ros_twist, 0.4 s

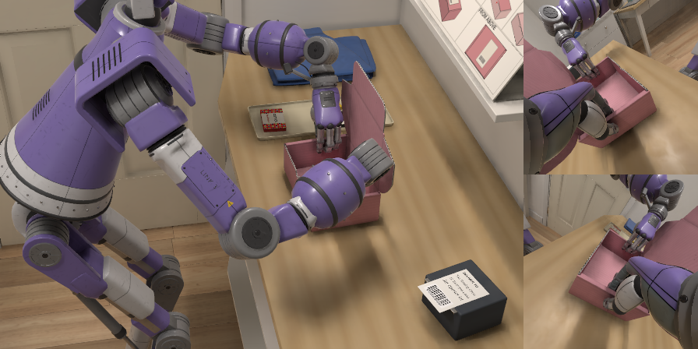R 481 -113 817, 0 0 -100, 0 100 0, 5, tips 15 36 124, 20 55 126, 4 56 125, -13 58 121. L 483 111 817, 0 0 -100, 0 100 0, 4, tips 15 -36 124, 21 -55 126, 4 -55 125, -12 -54 122. Base. Camera 56 -1505 2023, 14 78 -61, 99 -17 0

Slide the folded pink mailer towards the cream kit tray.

right_twist: {linear: {x: 0.001, y: 0.001, z: -0.015}, angular: {x: 0.00, y: 0.00, z: 0.00}}
right_gripper: {position: 0.004}
right_thumb: {thumb_x: -0.006, thumb_y: -0.050, thumb_z: 0.017}
right_index: {index_x: 0.001, index_y: 0.026, index_z: 0.008}
right_middle: {middle_x: -0.001, middle_y: 0.022, middle_z: 0.010}
right_ring: {ring_x: -0.002, ring_y: 0.011, ring_z: 0.002}
left_twist: {linear: {x: 0.000, y: -0.001, z: -0.018}, angular: {x: 0.00, y: 0.00, z: 0.00}}
left_gripper: {position: 0.003}
left_thumb: {thumb_x: -0.003, thumb_y: 0.051, thumb_z: 0.018}
left_index: {index_x: 0.003, index_y: -0.037, index_z: 0.013}
left_middle: {middle_x: -0.001, middle_y: -0.014, middle_z: 0.005}
left_ring: {ring_x: 0.000, ring_y: -0.011, ring_z: 0.002}
cmd_vel: {linear: {x: 0.000, y: 0.000}, angular: {z: 0.000}}
